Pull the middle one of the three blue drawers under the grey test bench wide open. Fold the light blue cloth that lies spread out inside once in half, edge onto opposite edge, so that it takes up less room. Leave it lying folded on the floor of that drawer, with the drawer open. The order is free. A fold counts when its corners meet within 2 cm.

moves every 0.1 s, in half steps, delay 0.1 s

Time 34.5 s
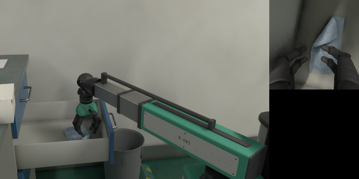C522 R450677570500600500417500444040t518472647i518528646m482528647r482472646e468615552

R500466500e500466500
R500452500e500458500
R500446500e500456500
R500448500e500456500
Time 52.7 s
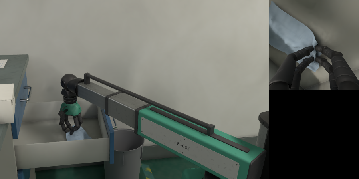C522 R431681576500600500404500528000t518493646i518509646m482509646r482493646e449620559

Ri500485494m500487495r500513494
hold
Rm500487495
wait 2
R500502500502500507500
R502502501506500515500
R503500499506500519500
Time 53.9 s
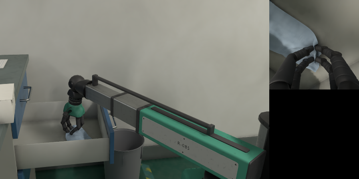C522 R432680576484599505405483528000t518493646i518509647m482509646r482493646e459620556

R505488497508500522500m500487494
R505486497506500521500
R506486500506500521500
R504486499506500519500
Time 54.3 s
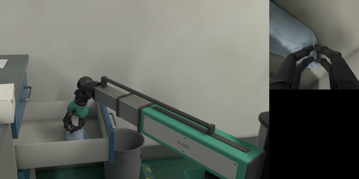C522 R432678576469595509409467526000t518493646i518509647m482509646r482493646e469620552

R503486499505500516500
R503492499503500509500
hold
hold
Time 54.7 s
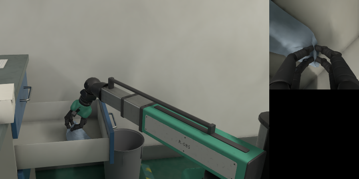C522 R433675576458590512414456525000t518493646i518509647m482509646r482493646e475620550

hold
R493500502i500486494
R486502504499500497500t500501498i500495496m500496497r500504497
R484504505t500485500i500511499m500512500r500487500
R484502505499500497500t500475500i500523500m500523500r500475500
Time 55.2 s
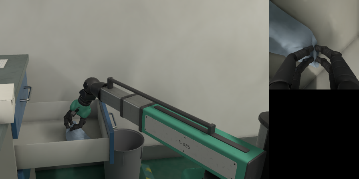C522 R432675576459590512413457525000t518493646i518509646m482509646r482493646e474620550

R484502505499500497500t500477501i500524502m500523501r500475501
R484502505499500497500i500515501
R491502503
hold
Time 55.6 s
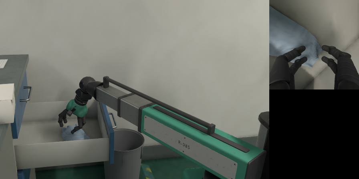C522 R428676577460591511413459526047t518468647i518531647m482531646r482469646e469620552

hold
hold
R501498498506500500500
R501496498513502500500
R499492497518504502500
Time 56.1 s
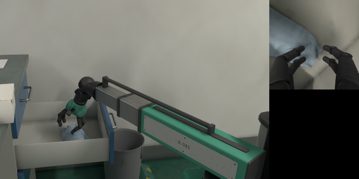C522 R428676577461591513412459525050t518467647i518533647m482533646r482467646e469620551

R499488497525504502500
R499484497530506499500
R496482499532508498500
R493482502532510494500
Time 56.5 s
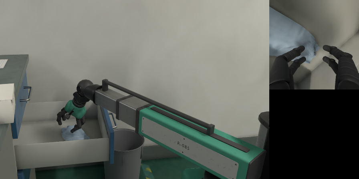C522 R427673577461587530413454520050t518467647i518533647m482533646r482467646e469620542

R491482503529510489500
R485484506528512484500
R485482508527514484500
R483480507525514481500
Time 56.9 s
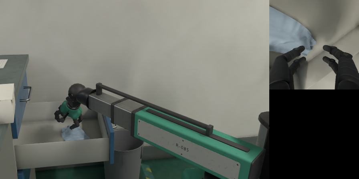C522 R426669579471581552411457517050t518467647i518533647m482533646r482467646e463620531

R485478508523514480500
R482474509525514481500
R483470507525514481500
R485470508523512482500
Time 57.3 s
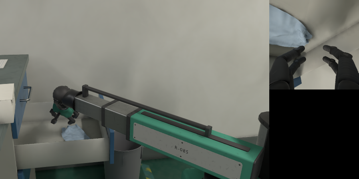C522 R423664581488572568408467519050t518467647i518533647m482533646r482467646e450620525

R487470508520512484500
R490476505516510489500
R492482504511506491500
hold
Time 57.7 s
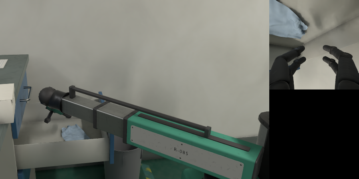C522 R420657583503562579406475523050t518467647i518533647m482533646r482467646e440620521

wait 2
R500500500
hold
R500510500e500510500
R500526500e500526500
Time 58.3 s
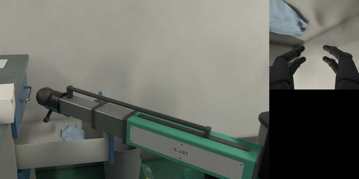C522 R420656583505560580406476523050t518467647i518533647m482533646r482467646e438620521

R500542500e499538502
R500550500e499544502
R500552500e499544504
R500548500e499544502
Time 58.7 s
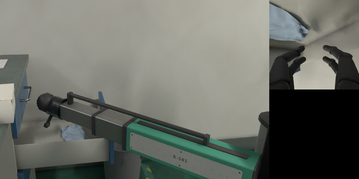C522 R420664583505560580406476523050t518467647i518533647m482533646r482467646e438627521

R500538500e499542497
R500520500e499524497
hold
hold
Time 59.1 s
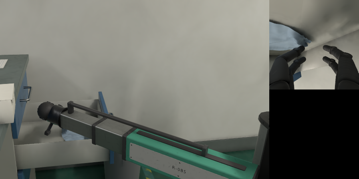C522 R420672583505560580406476523050t518467647i518533647m482533646r482467646e438635521

R500496500
R500486500e498486499
R500472500e498472499
R500456500e499462497
